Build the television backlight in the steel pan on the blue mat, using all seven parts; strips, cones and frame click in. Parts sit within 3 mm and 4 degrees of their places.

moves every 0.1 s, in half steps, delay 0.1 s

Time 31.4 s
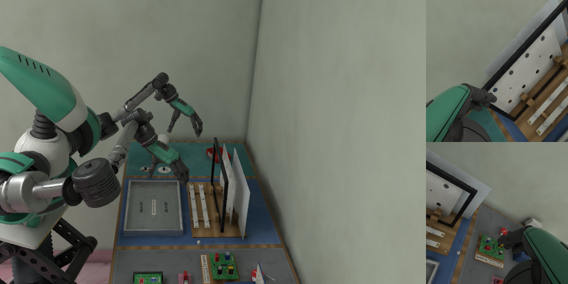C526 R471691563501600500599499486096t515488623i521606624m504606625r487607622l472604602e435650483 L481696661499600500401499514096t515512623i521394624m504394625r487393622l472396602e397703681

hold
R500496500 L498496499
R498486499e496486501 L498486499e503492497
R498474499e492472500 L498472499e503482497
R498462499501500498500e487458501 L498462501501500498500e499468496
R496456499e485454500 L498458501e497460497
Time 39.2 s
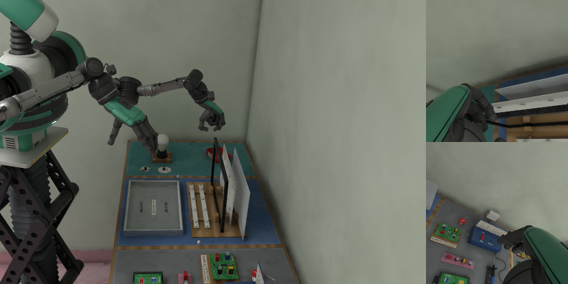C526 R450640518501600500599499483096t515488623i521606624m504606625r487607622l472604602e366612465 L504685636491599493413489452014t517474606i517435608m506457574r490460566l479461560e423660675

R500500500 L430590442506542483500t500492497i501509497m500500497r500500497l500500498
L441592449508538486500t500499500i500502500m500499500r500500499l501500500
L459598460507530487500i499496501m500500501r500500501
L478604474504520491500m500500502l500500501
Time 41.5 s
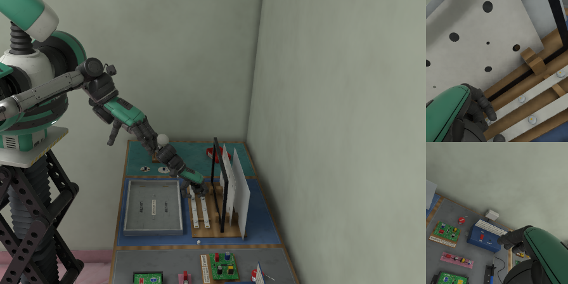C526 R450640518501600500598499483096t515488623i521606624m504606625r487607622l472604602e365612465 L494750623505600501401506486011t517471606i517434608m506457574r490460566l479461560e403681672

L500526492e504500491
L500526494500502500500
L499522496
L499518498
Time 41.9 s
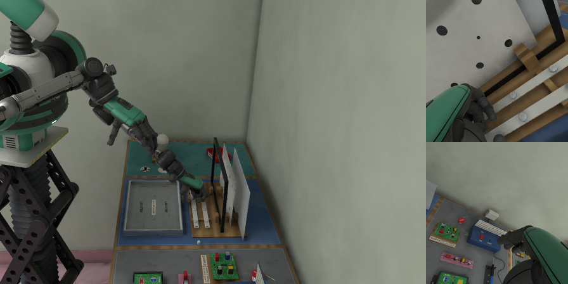C526 R450640518501600500598499483096t515488623i521606624m504606625r487607622l472604602e365612465 L494755622505600501401505488011t517471606i517434608m506457574r490460566l479461560e404681671

hold
L500502500
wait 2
Lt500497500i500503500
Lt500495500i500505500
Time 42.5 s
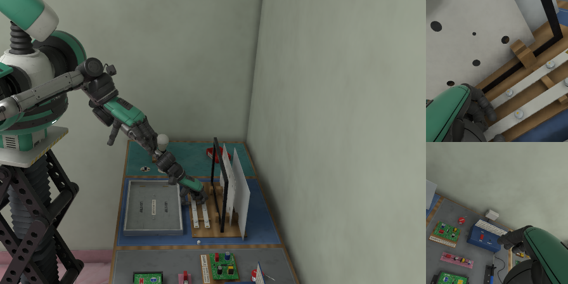C526 R450640518501600500598499483096t515488623i521606624m504606625r487607622l472604602e365612465 L494756622506600501401506488010t517471606i517435608m506457574r490460566l479461560e404681670

Li501505500
Li501505500
Lt500503500i500501500
Lt500500499i500502499m500500498r500500498l500500499
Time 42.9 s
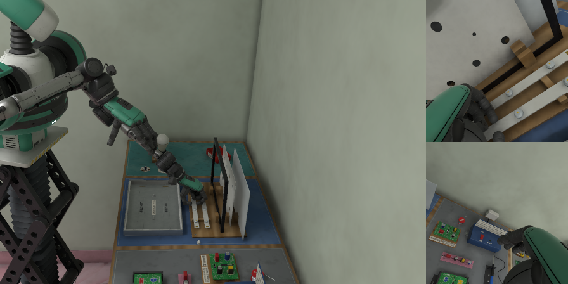C526 R450640518501600500598499483096t515488623i521606624m504606625r487607622l472604602e365612465 L494756622506600501401506488005t517468607i518439608m506457574r490460566l479461560e404681670

Lm500500497r500500497l501500497
Lt500497499i500503499m500500497r500500497
Lm500500497r500500497l501500497
Li501504498m500500497r500500497
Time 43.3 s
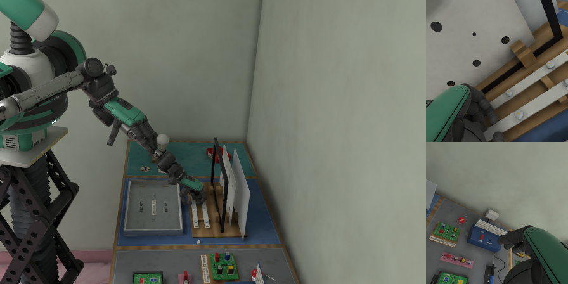C526 R450640518501600500598499483096t515488623i521606624m504606625r487607622l472604602e365612465 L494756622506600501401506488005t517468606i518440608m506457571r490460563l479461557e404681670

Lm500500497l500499498
Lm500500497r500499498
hold
hold
L500502500
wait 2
L498494499
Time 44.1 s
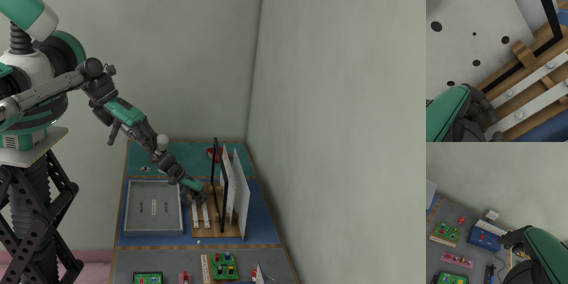C526 R450640518501600500598499483096t515488623i521606624m504606625r487607622l472604602e365612465 L494756622506600501401506488004t517467606i518440608m506457567r490459560l479460555e404681670

L496482499
L482468497
L462458496
L429464494
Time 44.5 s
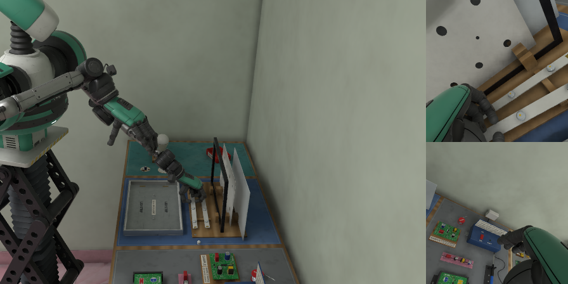C526 R450640518500600500598499483096t515488623i521606624m504606625r487607622l472604602e365612465 L492752621506600501401506488004t517468607i519441607m506457567r490459560l479460555e401681674

L403476491
L383492488e442498547
L374500486
L374508486
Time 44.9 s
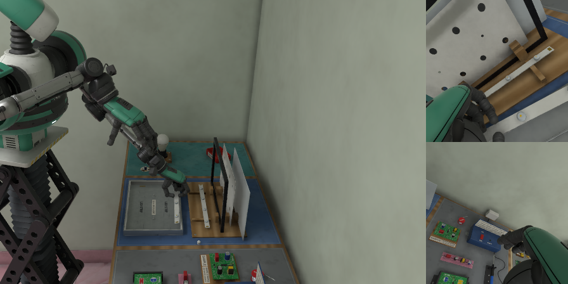C526 R450640518501600500598499483096t515488623i521606624m504606625r487607622l472604602e365612465 L474747620506600500401506487004t517468607i519441607m506457567r490459560l479460555e392681681

L383512488501502502500
L407526490
L434536493t501497498i500502500m500499500r500499499l500499499
L460534496e484504498
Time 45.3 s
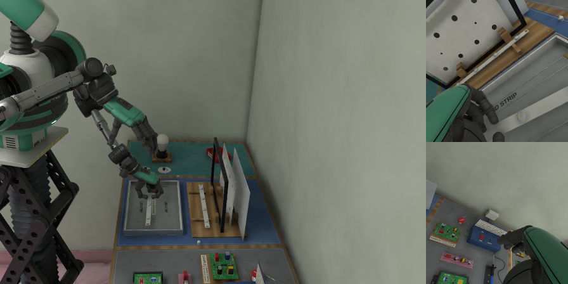C526 R450640518501600500598499483096t515488623i521606624m504606625r487607622l472604602e365612465 L450750618505600500401505488004t517468607i519441607m506457567r490459560l479460555e380681687

L478526498e492502498
L492514500e497500497
L496504499e498500499
hold
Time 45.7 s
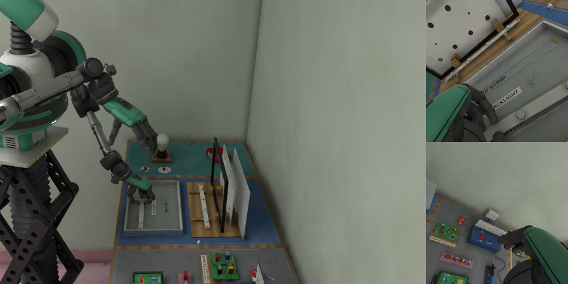C526 R450640518501600500599499483096t515488623i521606624m504606625r487607622l472604602e365612465 L444756617505600500401505488005t518467606i518440608m506456567r490458559l478459554e377681686

hold
L501504498492500498500
L501510498486500498500
L498512499488500499500
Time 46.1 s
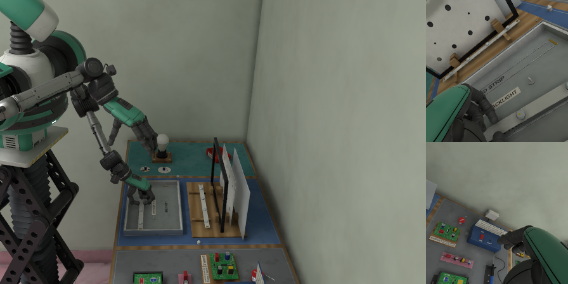C526 R450640518501600500598499483096t515488623i521606624m504606625r487607622l472604602e365612465 L444757617505600495401505488005t518467606i518440608m506456567r490458559l478459554e377681687

L500510500
hold
hold
hold
Lt500499500
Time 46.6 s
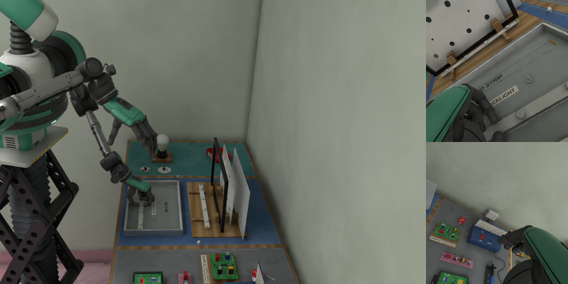C526 R450640518501600500598499483096t515488623i521606624m504606625r487607622l472604602e365612465 L444758617506600493401505488005t518467606i518440608m506456567r490458559l478459554e376681688

Li500501500
Lt500501500i500499500
L500502500i500498500
Lt500502500i500497500
hold
L500500500
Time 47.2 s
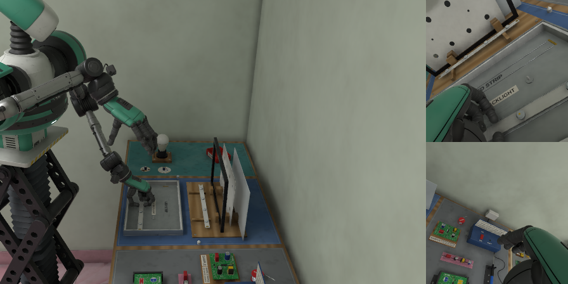C526 R450640518501600500598499483096t515488623i521606624m504606625r487607622l472604602e365612465 L444758617506600493401505488007t518468606i518438608m506456567r490458559l478459554e376681688

L500492500t500502501
L500486500i499499501
Lt500500501i499499500m500500503r500500502l500500502
L500496500t500499500i500500499m500501505l500501504
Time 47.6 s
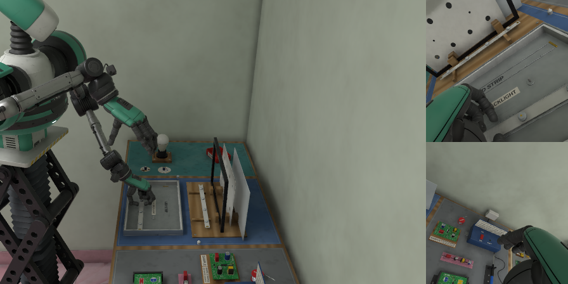C526 R450640518501600500598499483096t515488623i521606624m504606625r487607622l472604602e365612465 L444756617506600493401505488009t518470606i518437609m506456567r490458559l478459554e376681688

Lm500501505
Lm500500504r500500502l501501503
L500498500l501501502
L500494508m500500502r500500502l500500501
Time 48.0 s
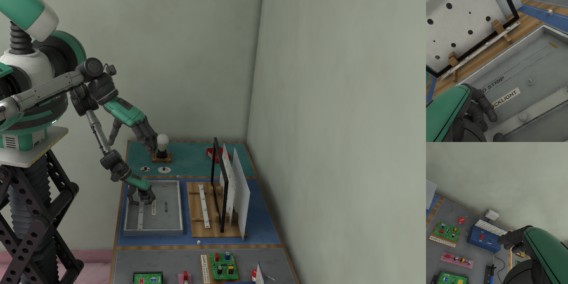C526 R450640518501600500598499483096t515488623i521606624m504606625r487607622l472604602e365612465 L444756617506600493401505488008t518469606i518437608m506456573r490458563l479461558e376680688

L498490522501502502500r500500502l500500501
L494490548503502505500
L491494572504502507500r500501501e505452553
L492496587506502510500r500501501
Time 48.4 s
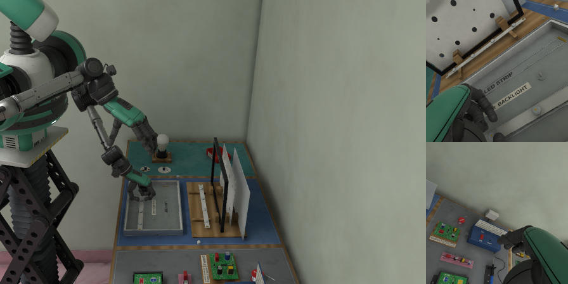C526 R450640518501600500599499483096t515488623i521606624m504606625r487607622l472604602e365612465 L443755626503600495401502489007t518469606i518437608m506457574r490459564l479461559e377674695

L491498589505504512500
L492500578504504509500r500501501
L494504563504502507500
L495510536
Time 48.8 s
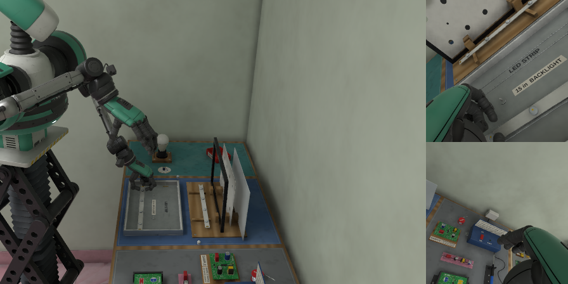C526 R450640518501600500598499483096t515488623i521606624m504606625r487607622l472604602e365612465 L441755642496600498400496491007t518469606i518437608m506457574r490460566l479461559e378665703

L498510514
L497508503
L494504498
hold
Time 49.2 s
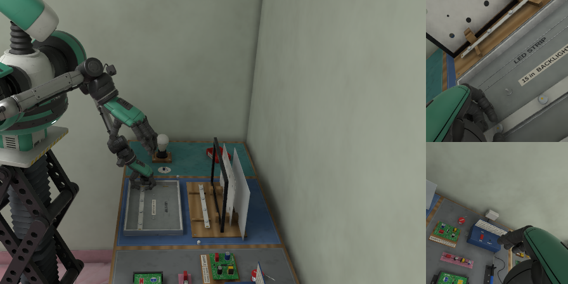C526 R450640518501600500598499483096t515488623i521606624m504606625r487607622l472604602e365612465 L440757645495600499401495491007t518469606i518437608m506457574r490460566l479461559e378663705

L496500499
hold
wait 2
L502498501
L506498502502500501500
